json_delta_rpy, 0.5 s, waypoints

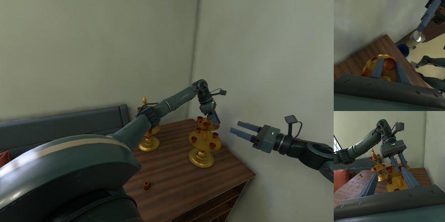R 564 160 343, 3 100 -7, 100 -3 0, 65. L 614 266 296, 18 -52 -84, -93 -36 1, 31. Base. Head 49 27. Camera 90 69 618, 59 67 -46, 75 -66 0

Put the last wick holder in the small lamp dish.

{"right": {"position": {"x": -0.1, "y": 0.0, "z": 0.1}}, "left": {"position": {"x": 0.0, "y": 0.0, "z": -2.8}, "rotation": {"roll": 0.0, "pitch": -0.1, "yaw": 0.0}, "grip": 0.39}}
